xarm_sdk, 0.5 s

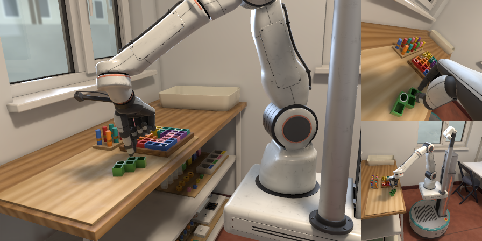R 529 76 76, 1 -4 -100, 31 -95 5, 0, tips 21 52 176, 23 81 178, 9 62 106, -14 57 94, -30 55 84. Base. Camera -63 840 426, 46 -85 -27, -89 -46 -5
arm.set_servo_cartesian([529.3, 76.4, 76.1, 177.3, 0.1, 18.3])
arm.set_gripper_position(0)
arm.move_thumb(21.2, 51.6, 176.4)
arm.move_index(22.9, 80.5, 178.0)
arm.move_middle(8.7, 61.7, 105.5)
arm.move_ring(-13.8, 56.9, 93.9)
arm.move_little(-30.2, 55.3, 84.2)
base.move(0.0, 0.0, 0.0)

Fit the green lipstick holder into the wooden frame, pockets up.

arm.set_servo_cartesian([531.5, 87.4, 62.7, 178.2, 0.0, 19.8])
arm.move_thumb(21.2, 51.5, 177.1)
arm.move_index(22.8, 80.8, 178.0)
arm.move_middle(8.4, 61.8, 105.2)
arm.move_ring(-14.0, 57.3, 93.6)
arm.move_little(-30.4, 55.3, 84.2)
base.move(-0.1, 0.1, 0.0)
